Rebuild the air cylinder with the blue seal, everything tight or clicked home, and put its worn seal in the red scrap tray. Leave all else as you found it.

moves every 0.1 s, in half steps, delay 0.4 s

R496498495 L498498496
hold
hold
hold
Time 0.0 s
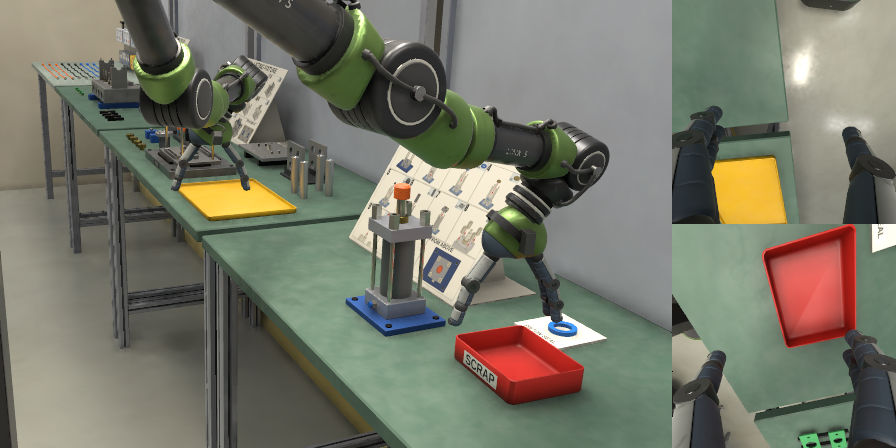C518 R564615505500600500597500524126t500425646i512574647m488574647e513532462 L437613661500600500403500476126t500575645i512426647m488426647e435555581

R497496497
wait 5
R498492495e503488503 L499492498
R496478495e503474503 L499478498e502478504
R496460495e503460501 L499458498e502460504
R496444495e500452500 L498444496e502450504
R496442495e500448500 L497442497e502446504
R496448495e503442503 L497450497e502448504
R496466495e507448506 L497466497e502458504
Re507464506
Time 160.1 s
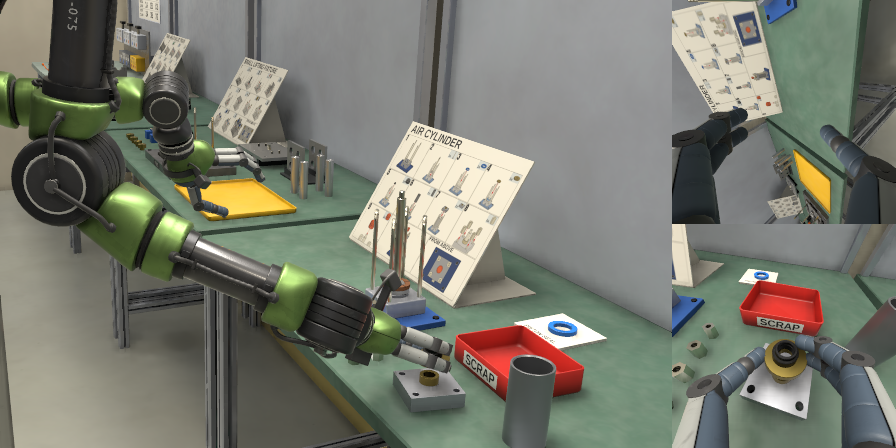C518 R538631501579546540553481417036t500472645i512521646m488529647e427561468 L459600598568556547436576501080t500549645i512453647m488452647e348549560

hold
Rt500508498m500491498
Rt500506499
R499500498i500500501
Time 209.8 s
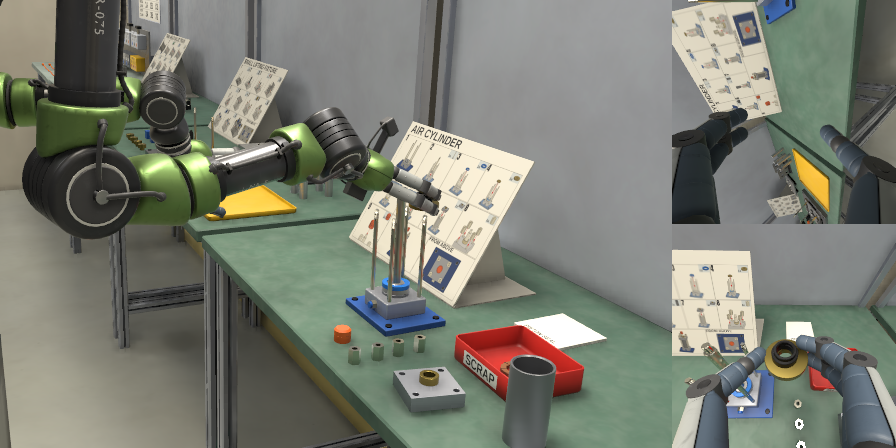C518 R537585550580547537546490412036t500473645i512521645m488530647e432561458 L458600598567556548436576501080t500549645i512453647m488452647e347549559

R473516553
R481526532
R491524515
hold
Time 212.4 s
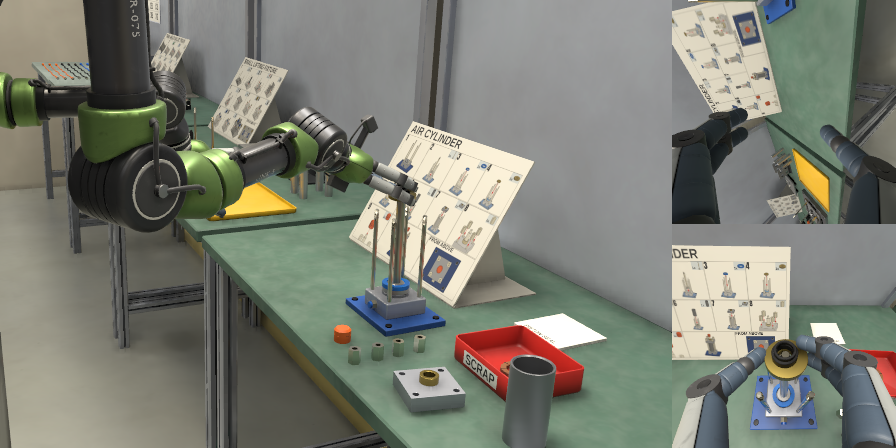C518 R531590573580547537546491412036t500473645i512521645m488530647e443562467 L458600598567556548436576501080t500549645i512453647m488452647e347549559

R498530501
R497534499
R499534498
R498534496500498500500
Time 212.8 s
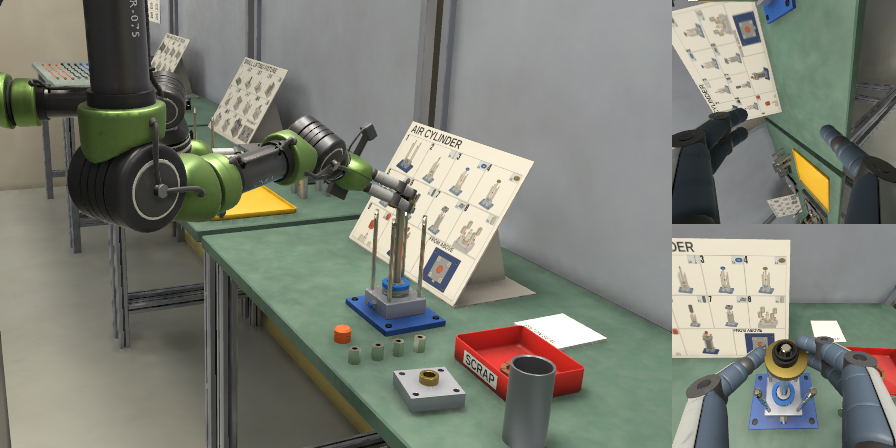C518 R531594572580547537546490412036t500472645i512521645m488530647e443562467 L458600598567556548436576501080t500549645i512453647m488452647e347549559

R498532496500494500500
R498534496500488500500
R499534498
R499538498
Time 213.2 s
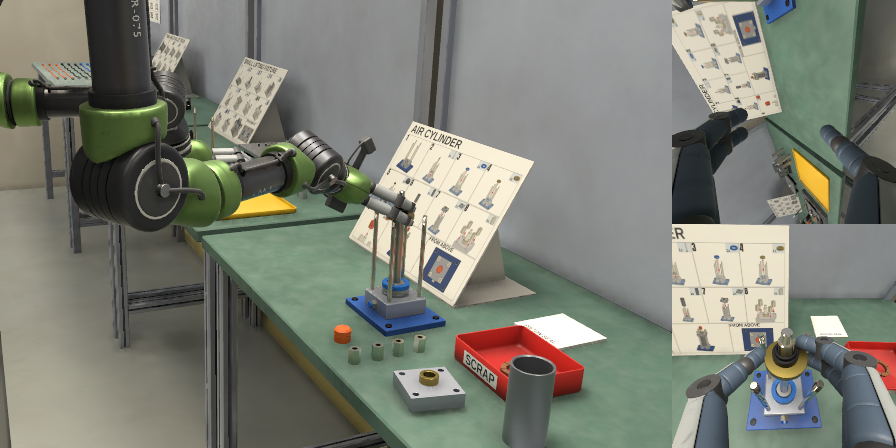C518 R531600573581547535545490411036t500472645i512521645m488530647e443562467 L458600598567556548436576501080t500549645i512453647m488452647e347549559

R499546498
R499554498
R499562498500502500500
R497564499
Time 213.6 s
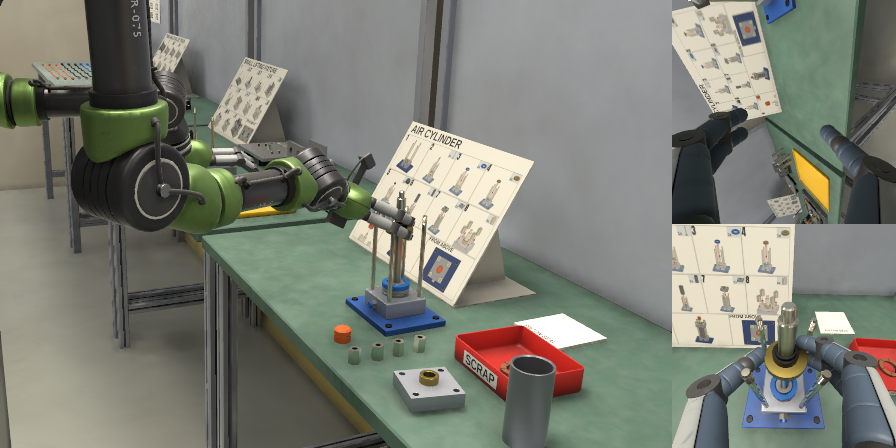C518 R531606572579547539549490413036t500472645i512521645m488529647e444562468 L458600598567556548436576501080t500549645i512453647m488452647e347549559

R497560499500502500500
R497550499
R497544499
R497538499
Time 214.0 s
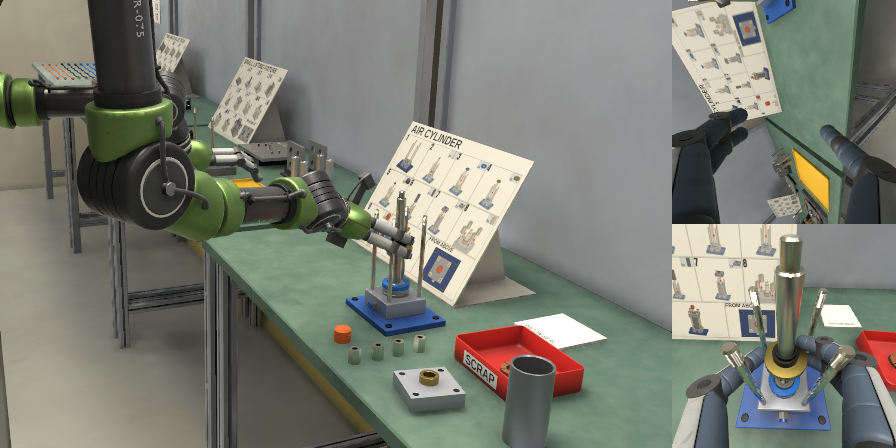C518 R531615573579547540549490413036t500472645i512521645m488529647e445562469 L458600598567556548436576501080t500549645i512453647m488452647e347549559

R499524498
R499512498
hold
hold
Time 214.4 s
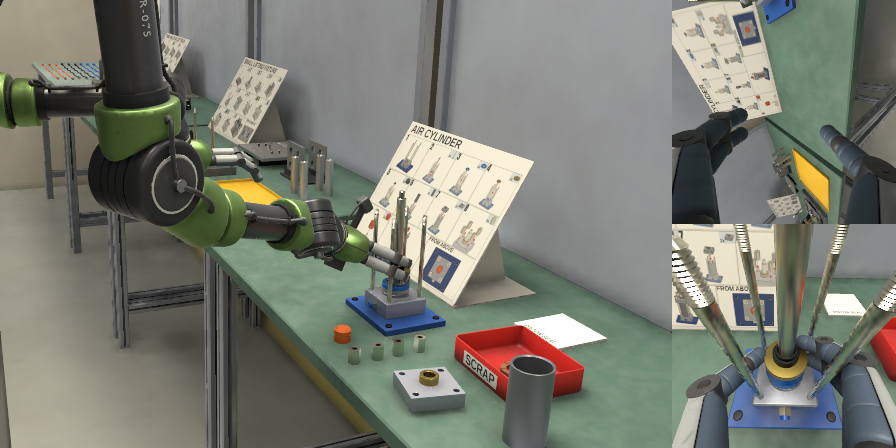C518 R531625573579547539548490413036t500472645i512521645m488529647e447562472 L458600598567556548436576501080t500549645i512453647m488452647e347549559

R497500499
hold
hold
Rt500503499m500494499
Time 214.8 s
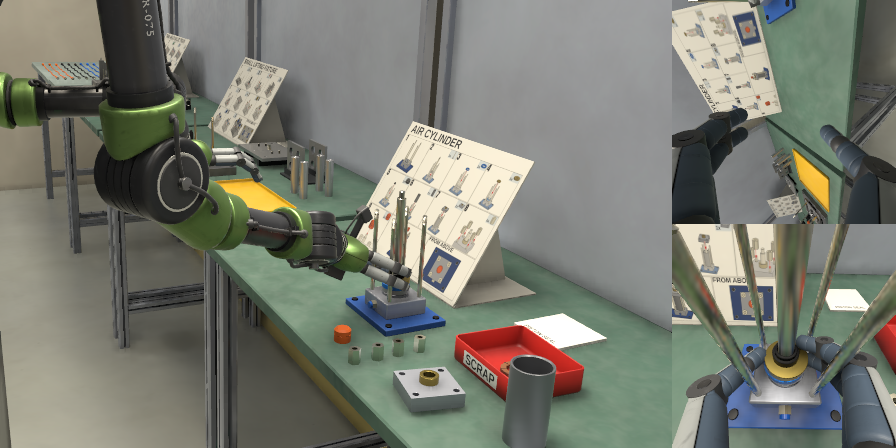C518 R531628573579547539548490413036t500473645i512521645m488530647e448562474 L458600598567556548436576501080t500549645i512453647m488452647e347549559

Rt500499500m500499500
Rt500498500i500502500m500501500
Rt500497500i500503500m500502500
R498498501t500496500i500504500m500503500
Rt500492500i500511501m500508500
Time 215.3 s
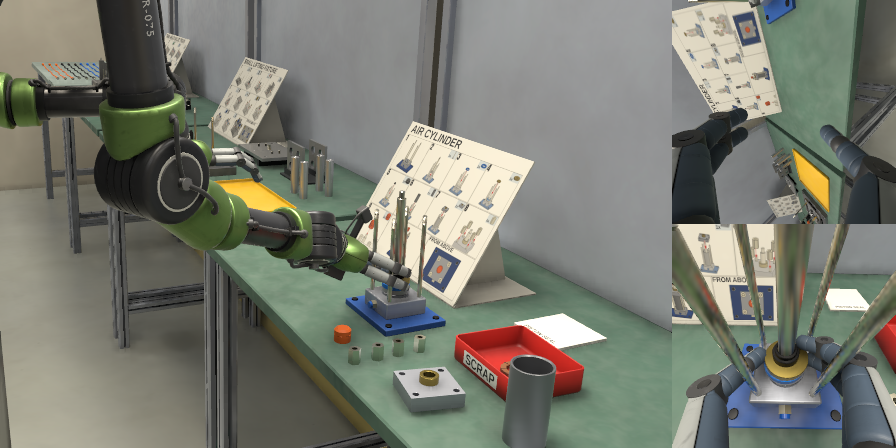C518 R531628573579547539548490413036t500472645i512522645m488530647e448562474 L458600598567556548436576501080t500549645i512453647m488452647e347549559

Rt500485500i500519501m500516499
Rt500483500i500522501m500516499
Rt500487500m500510500
Ri500509500m500504500
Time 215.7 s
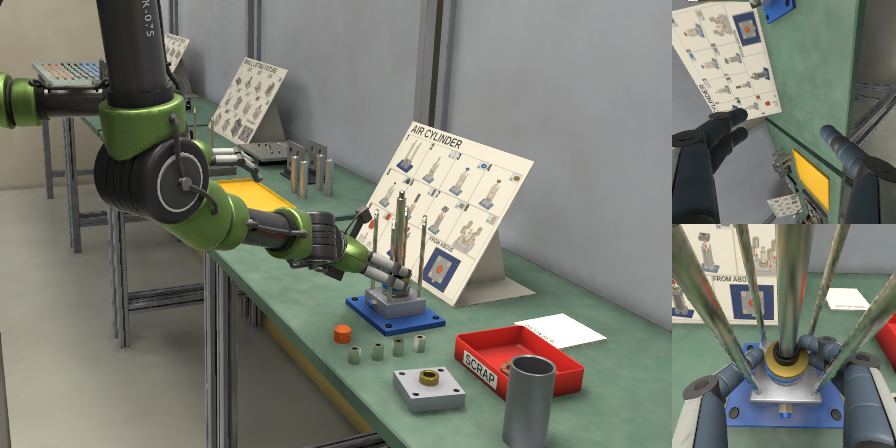C518 R530628573579547539548490413043t500469645i512525645m488533647e448562474 L458600598567556548436576501080t500549645i512453647m488452647e347549559

hold
hold
hold
R499498498
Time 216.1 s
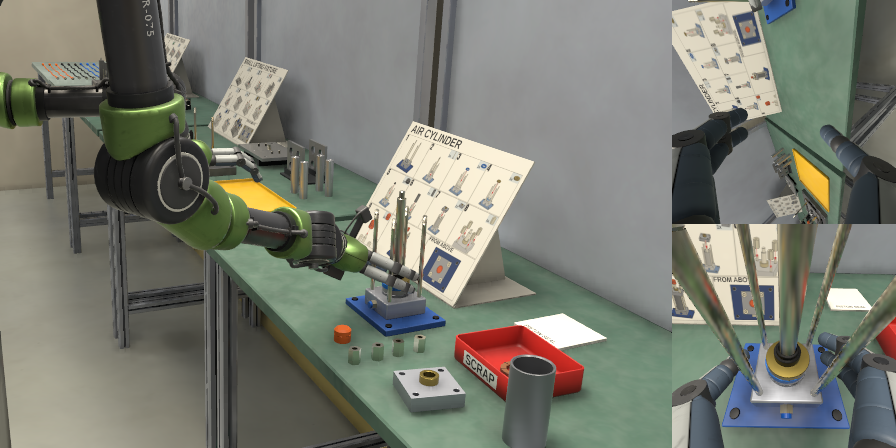C518 R530628573579547539548490413079t500452645i512546646m488549647e448562474 L458600598567556548436576501080t500549645i512453647m488452647e347549559

hold
hold
R499498498
hold
R499496498
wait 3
R487500490497498499500
R466504478489494496500
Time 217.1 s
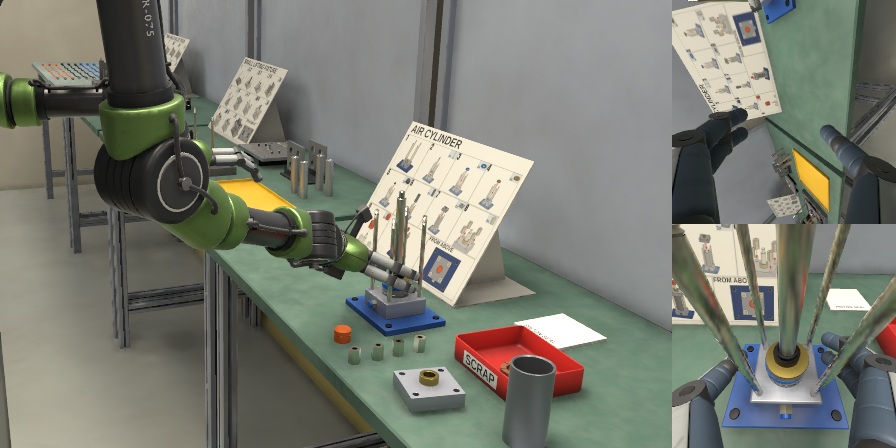C518 R530628573579547539548490413081t500450645i512548646m488549647e448562474 L458600598567556548436576501080t500549645i512453647m488452647e347549559

R445504463486490493500
R431498456486490493500
R425492452491494495500 L509506490496504502500
R426486450 L532518477491508504500
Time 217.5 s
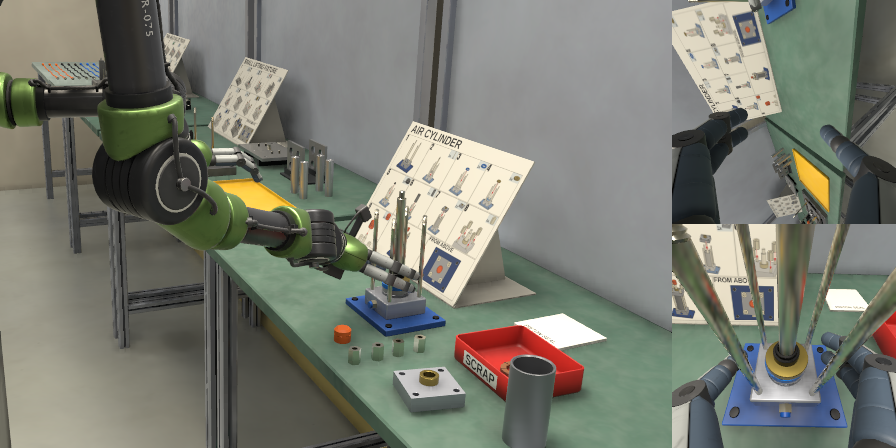C518 R530628572579547539549489413081t500450645i512548646m488549647e448562473 L458600598567556548436576501080t500549645i512453647m488452647e347549559

R444482437 L558532464484514507500
R480478419 L579540452479516511500
R518474402 L593542444478516514500
R548472396501500502500 L599538437477514517500
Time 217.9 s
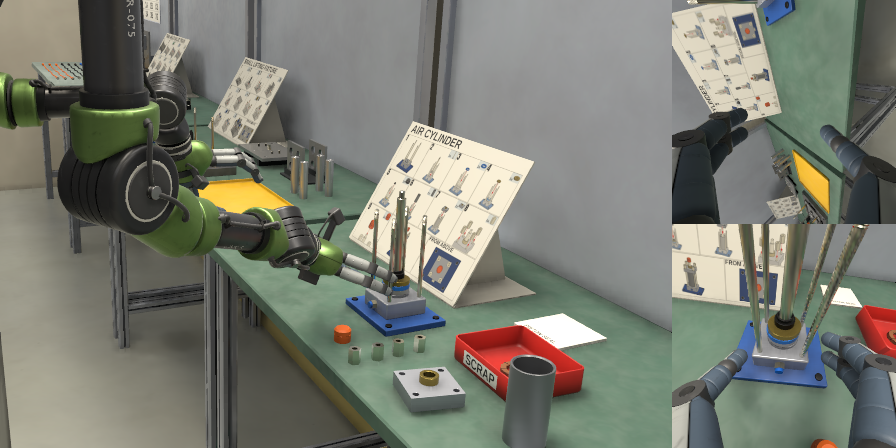C518 R518627565579547539552481417081t500450645i512548646m488549647e441562464 L459601597568557546435576501080t500549645i512453647m488452647e347549559

R561470395500504509500 L601534432478504519500
R566468397497508519500 L600530430479494518500
R561468406492514527500 L598534431484484514500
R553470418491516534500 L595542432488476507500
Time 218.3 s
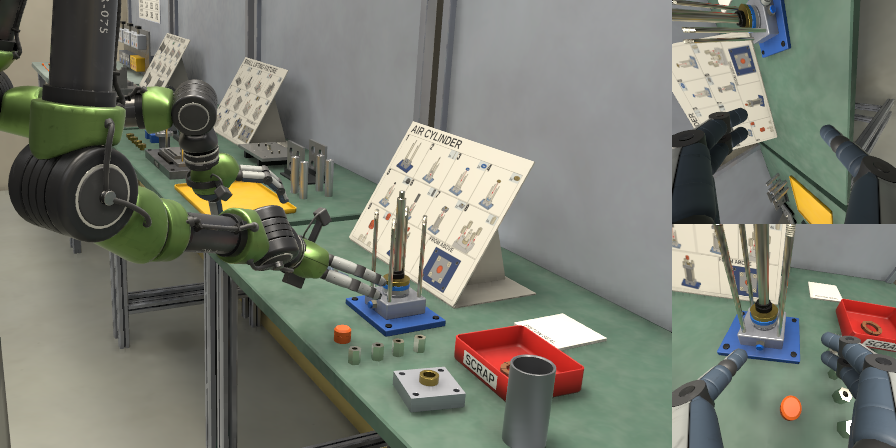C518 R515624551579548539553481417081t500450645i512548646m488549647e433561452 L472608589567566533430572498080t500549645i512453647m488452647e359555562

R546472430491518539500 L590550432487476499500
R540474437490520542500 L587554434486478493500
R538474442490520542500 L574550439484482489500
R534476444490520542500 L561542449484486489500
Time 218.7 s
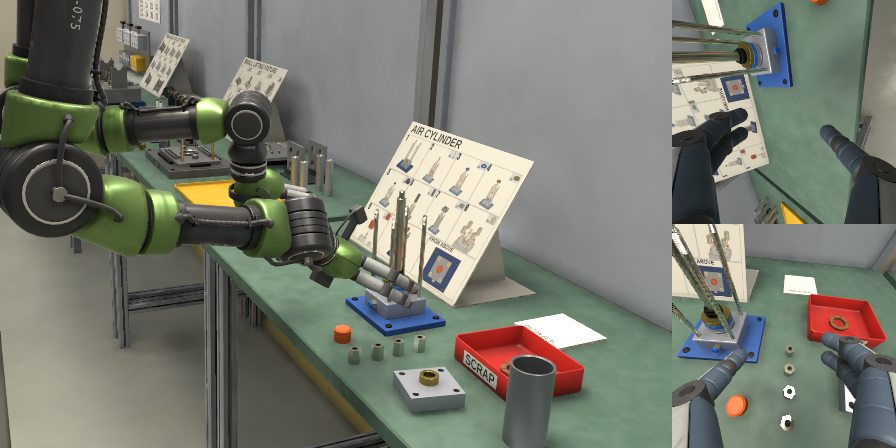C518 R526618533574557535551486415081t500450645i512548646m488549647e424560453 L490614576559575528424564487080t500549645i512452647m488452647e381561566

R533474446489518540500 L539530465487492490500
R533476446490518542500 L520516480
R534476448490518542500
R534476448490518542500
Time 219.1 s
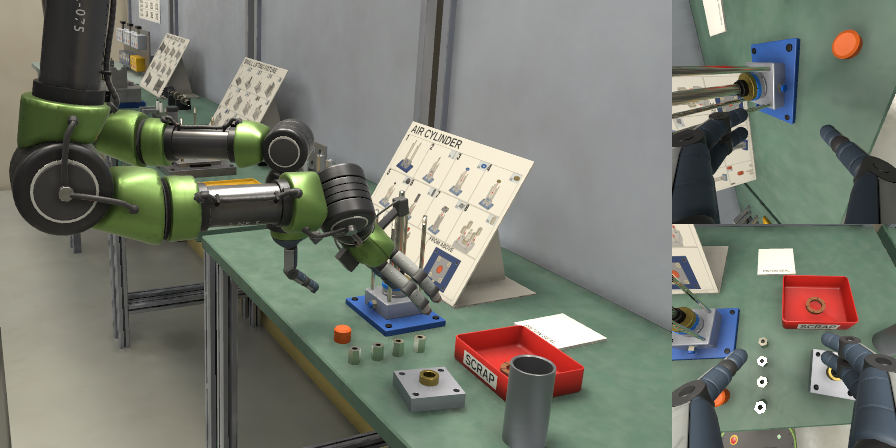C518 R533615522561576524544493411081t500450645i512548646m488549647e426561459 L505623565558576531429565472080t500549645i512452647m488452647e399562565

R536476447489518540500
R537476445489518540500
R540476441492520541500
R544476437492520541500
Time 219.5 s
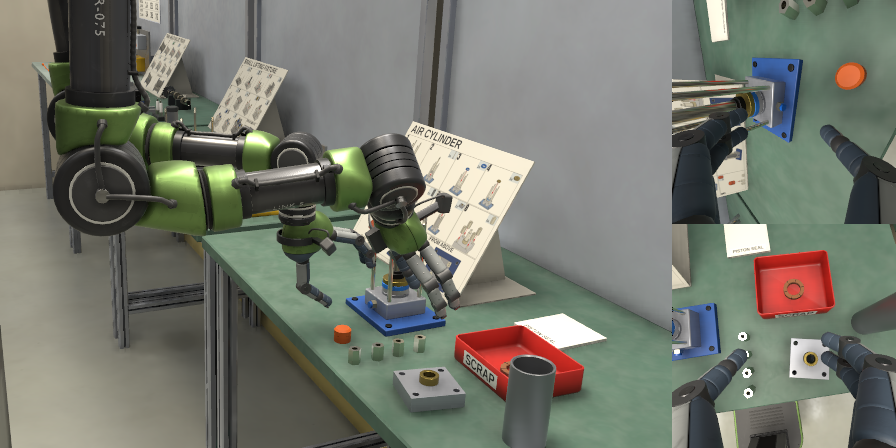C518 R538611513542590514536498407081t500450645i512548646m488549647e436562464 L509626562559575529432566468080t500549645i512452647m488452647e403562564

R551480427493520538500
R564486417491520534500
R574494409494520527500
R579500406496518515500
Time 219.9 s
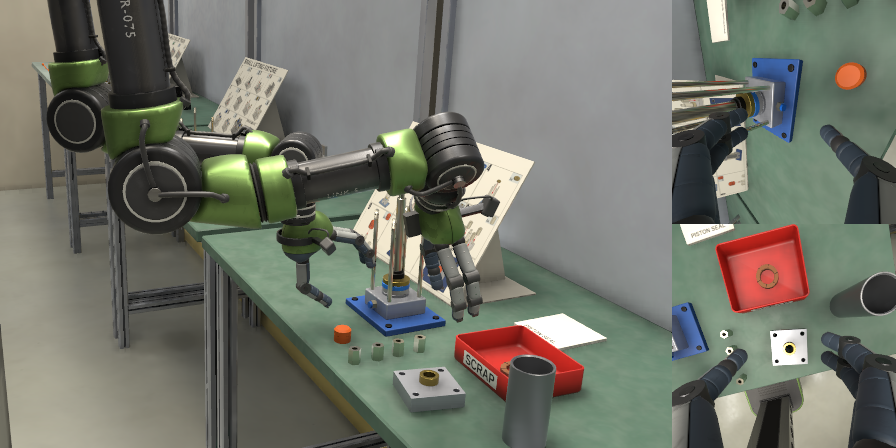C518 R545607502520598506525501403081t500450645i512548646m488549647e451562468 L509626562559575528432566468080t500549645i512452647m488452647e403562565

R573504413499516507500
R560504428498512501500
R541504449
hold
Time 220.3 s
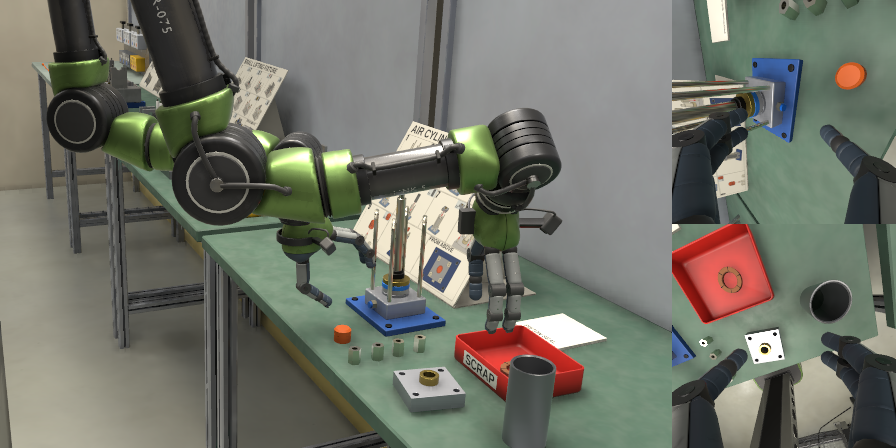C518 R556606488501600501513501401081t500450645i512548646m488549647e469559468 L509626562559575528432566468080t500549645i512452647m488452647e403562565

R505498491
hold
hold
R498498501500502500500
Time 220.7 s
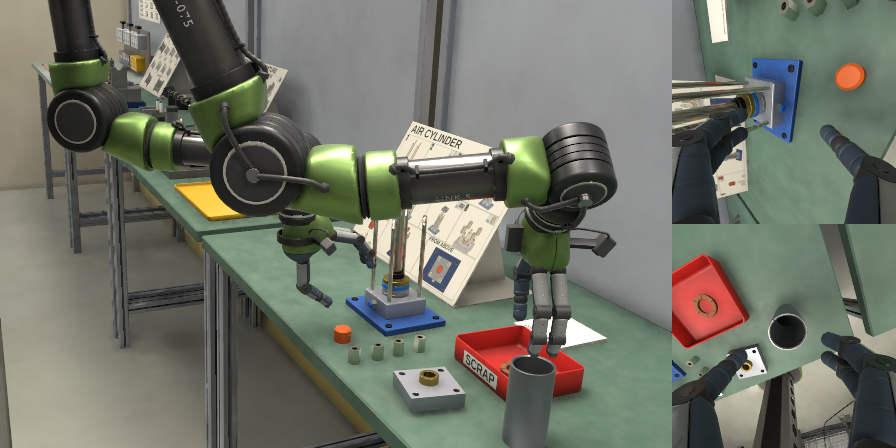C518 R566607476499600501506501400081t500450645i512548646m488549647e480554464 L509626561559575528432566468080t500549645i512452647m488452647e403562565

hold
hold
hold
hold
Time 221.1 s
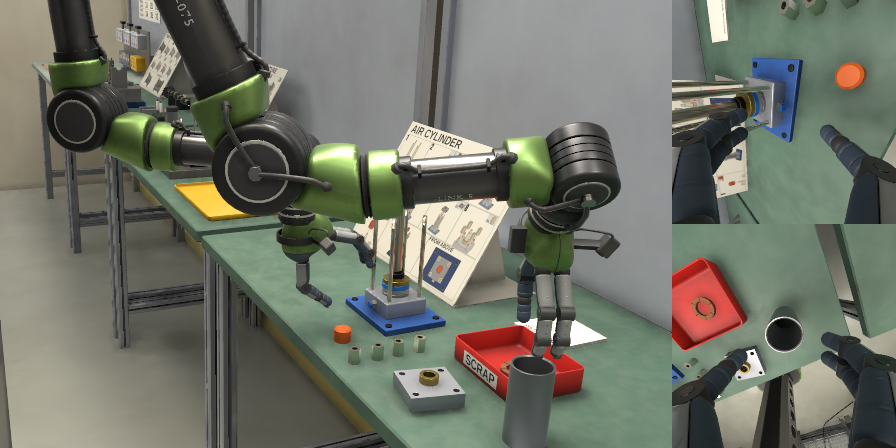C518 R566607475500600500506500400081t500450645i512548646m488549647e481554464 L509626562559575528432566468080t500549645i512452647m488452647e403562565

hold
R497496503 L497498503
hold
hold
R496498502
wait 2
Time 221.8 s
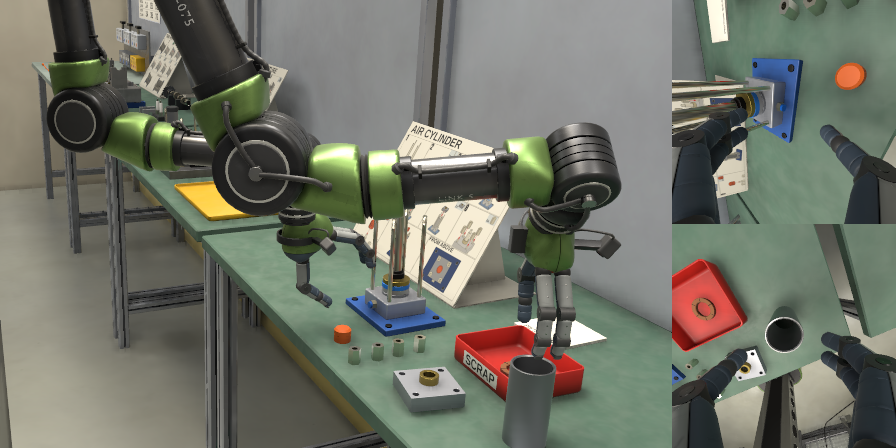C518 R567607475500600501505501400081t500450645i512548646m488549647e481554463 L509626562559575528432566468080t500549645i512452647m488452647e403562565

L521500513
L544502525498498501500
L557508530
L551516528
L534522518
L516526511
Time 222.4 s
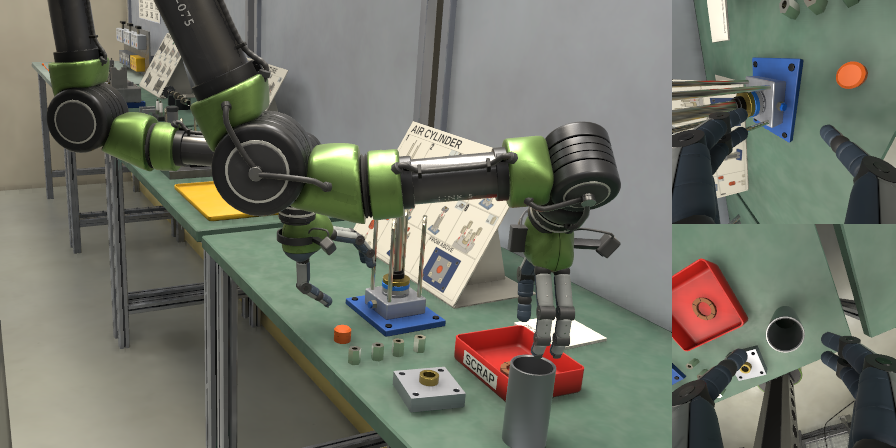C518 R566607476500600501506501400081t500450645i512548646m488549647e481554464 L509626562559575528432566468080t500549645i512452647m488452647e403562565

L502526504
L496526502
L497530503
L500532504
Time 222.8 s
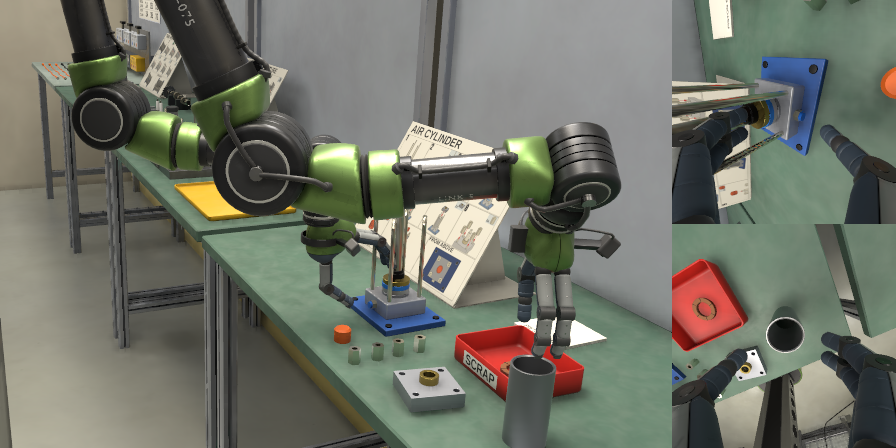C518 R567607476499600501506501400081t500450645i512548646m488549647e481554464 L519629567559576528432565467080t500549645i512452647m488452647e413561564

L501534506i500505501m500506501
L501534506i500508501m500509501
L503532507i500511502m500511502
Li500513502m500514502
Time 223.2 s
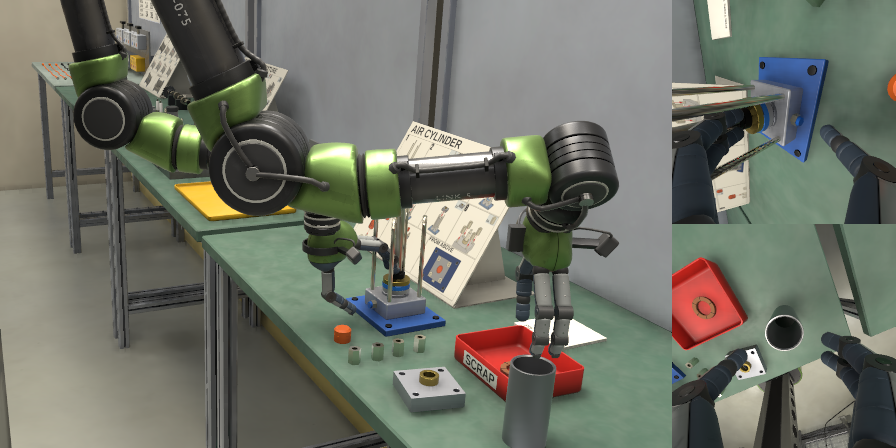C518 R566606475500600501505501400081t500450645i512548646m488549647e481554464 L519632567560574529433567467085t500549645i512448646m488447646e414560564

Li500516503m500516503
Li500518503m500518503
Li500520503m500520503
Li500521502m500522502
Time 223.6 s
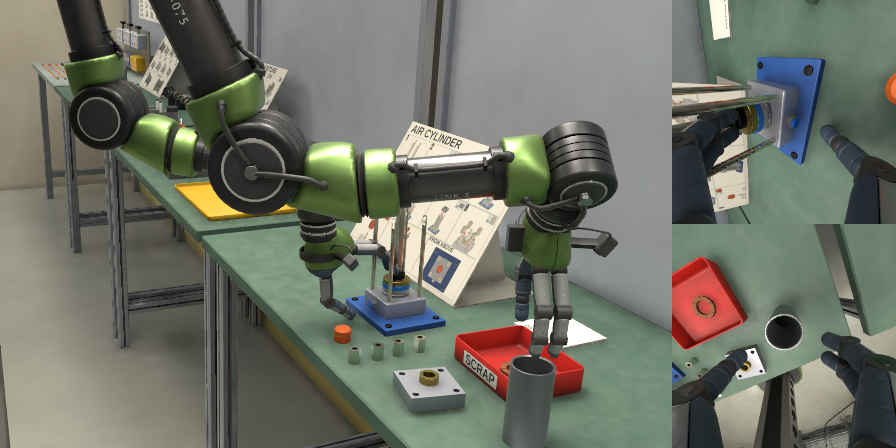C518 R566606475500600501506501400081t500450645i512548646m488549647e481554464 L519634566563572530435569468089t500549645i512443645m488443645e413560564

Li500522502m500523502
Li500523501m500524501
L501530508i500524501m500525501
L501534508i500525501m500526501
Li500526501m500526501
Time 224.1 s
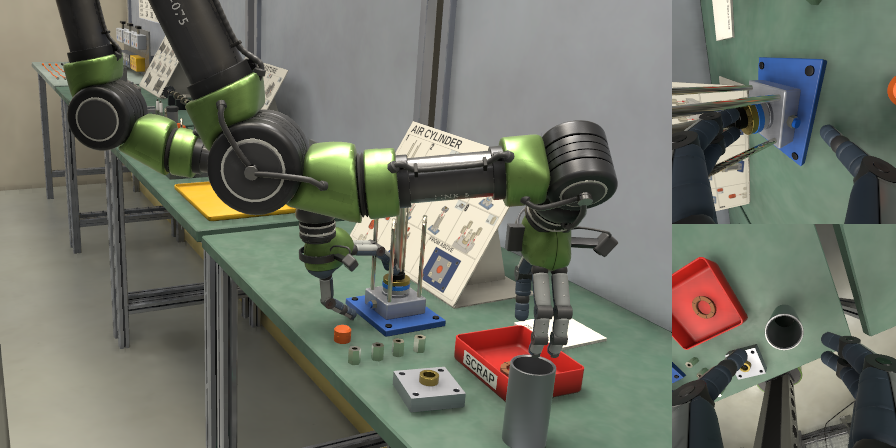C518 R566606475500600501506501400081t500450645i512548646m488549647e481554464 L519633566564571530437571469087t500549645i512445646m488445646e412561564

Li500527501m500528501
Li500528500m500529500
Li500529500m500530500
Li500529499m500530500
Li500530499m500531499
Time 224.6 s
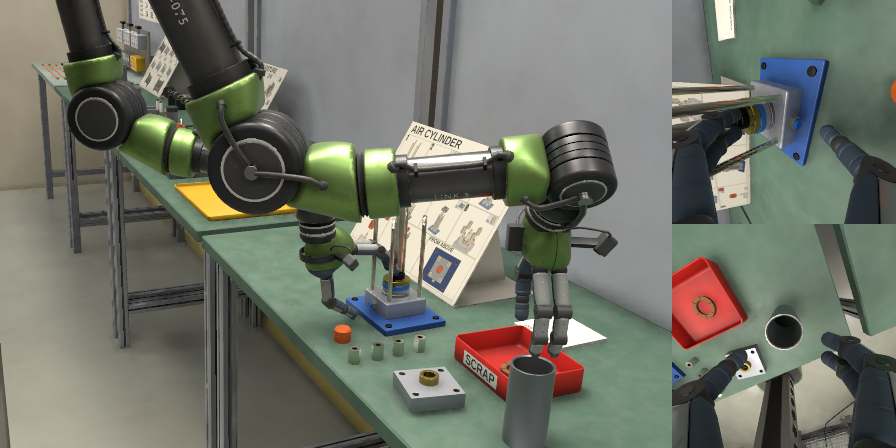C518 R566606475500600501506501400081t500450645i512548646m488549647e481554464 L519633566564570531437571469086t500549645i512446646m488446646e412561564

Li500531499m500532499
R504506505t500504500i500497500m500496500 L499534507i500531499m500533499
R506520504t500509500i500493500m500493500 L499522507i500532498m500533499
R508538503498498501500t500503500i500497500m500497500 L498508505i500532498m500533498
R510552502t500512499i500490500m500491500 L495500504m500533498
R508556503t500498500i500501500m500501500 L487494501i500529497
R505552502 L476492495i500525497m500526497
R500544500 L465490489i500521497m500522497
